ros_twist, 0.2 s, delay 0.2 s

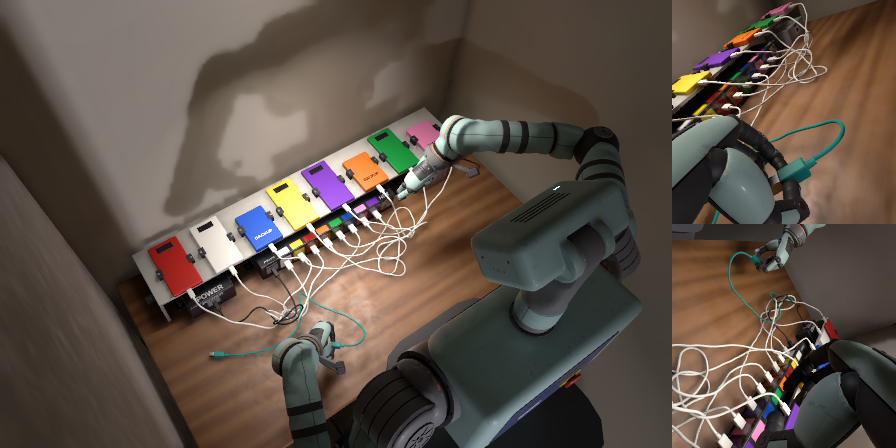R 443 -156 1005, 22 0 -98, -2 100 0, 13, tips 14 22 90, 14 58 91, 6 36 62. L 270 177 870, -20 -26 -94, -79 61 0, 3, tips 15 -27 90, 15 -48 92, 6 -38 53. Base. Camera -86 446 2074, 44 -32 -84, -56 -83 2

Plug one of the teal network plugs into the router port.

right_twist: {linear: {x: -0.147, y: 0.154, z: -0.111}, angular: {x: 1.06, y: -0.06, z: 0.78}}
right_gripper: {position: 0.013}
right_thumb: {thumb_x: 0.000, thumb_y: 0.000, thumb_z: 0.000}
right_index: {index_x: 0.000, index_y: 0.000, index_z: 0.000}
right_middle: {middle_x: 0.000, middle_y: 0.000, middle_z: 0.000}
left_twist: {linear: {x: 0.112, y: -0.227, z: 0.013}, angular: {x: -0.67, y: -0.76, z: -0.24}}
left_gripper: {position: 0.000}
left_thumb: {thumb_x: 0.003, thumb_y: -0.018, thumb_z: -0.014}
left_index: {index_x: 0.005, index_y: 0.017, index_z: -0.015}
left_middle: {middle_x: 0.000, middle_y: 0.000, middle_z: 0.000}
cmd_vel: {linear: {x: 0.000, y: 0.000}, angular: {z: 0.00}}
